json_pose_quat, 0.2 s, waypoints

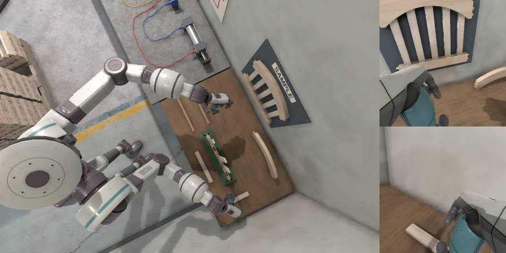R 414 -784 62, 33 -16 -93, -14 -98 12, 24, tips 24 28 133, 25 89 135, 8 54 93. L 776 -290 200, -16 -42 -89, -94 35 0, 24, tips 24 -28 133, 25 -89 135, 9 -55 93. Base. Camera 514 -264 1407, 4 4 -100, 68 -73 0
{"right": {"position": [0.414, -0.784, 0.062], "rotation": [0.070, 0.981, -0.061, 0.172], "gripper": 0.024, "thumb": [0.024, 0.028, 0.133], "index": [0.025, 0.089, 0.135], "middle": [0.008, 0.054, 0.093]}, "left": {"position": [0.776, -0.290, 0.200], "rotation": [0.190, 0.553, -0.801, 0.129], "gripper": 0.024, "thumb": [0.024, -0.028, 0.133], "index": [0.025, -0.089, 0.135], "middle": [0.009, -0.055, 0.093]}, "base": [0.000, 0.000, 0.000]}

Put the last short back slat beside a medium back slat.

{"right": {"position": [0.413, -0.788, 0.055], "rotation": [0.045, 0.975, -0.136, 0.172], "thumb": [0.023, 0.027, 0.133]}, "left": {"position": [0.776, -0.290, 0.201], "index": [0.024, -0.089, 0.135]}}
